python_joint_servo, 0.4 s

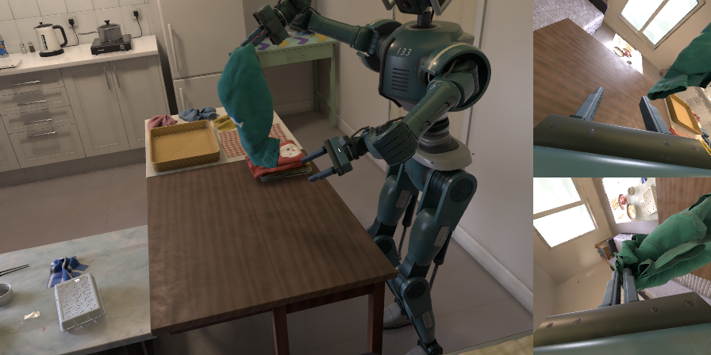R joints 110 36 -77 108 59 -79 -18, 553 -91 1343, 86 16 -48, -50 7 -86, 7. L joints 77 33 -122 131 -13 -89 -41, 429 80 986, 91 -17 -37, 0 -90 43, 64. Torso joints 474. Base. Camera 800 1292 1656, -17 -86 -48, -97 24 -9
right.servo_j([1.928, 0.636, -1.349, 1.884, 1.036, -1.383, -0.306])
right.gripper.move(0.007)
left.servo_j([1.344, 0.580, -2.136, 2.290, -0.233, -1.552, -0.715])
left.gripper.move(0.064)
torso.move(0.474)
base.move(0.000, 0.000, 0.000)

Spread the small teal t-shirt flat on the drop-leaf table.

right.servo_j([1.948, 0.604, -1.354, 1.850, 1.026, -1.419, -0.289])
right.gripper.move(0.006)
left.servo_j([1.303, 0.494, -2.216, 2.200, -0.448, -1.601, -0.788])
left.gripper.move(0.067)
